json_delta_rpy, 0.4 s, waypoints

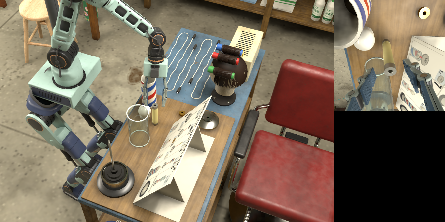R 450 0 156, 11 -35 -93, 95 31 0, 60. Base. Camera 900 -1014 1446, -23 59 -77, 93 38 1

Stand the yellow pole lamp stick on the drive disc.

{"arm": {"position": {"x": 3.2, "y": -8.1, "z": -21.7}, "rotation": {"roll": 0.0, "pitch": 0.0, "yaw": 0.1}}, "base": {"forward": -0.1, "left": 0.0, "turn_left": 0.0}}
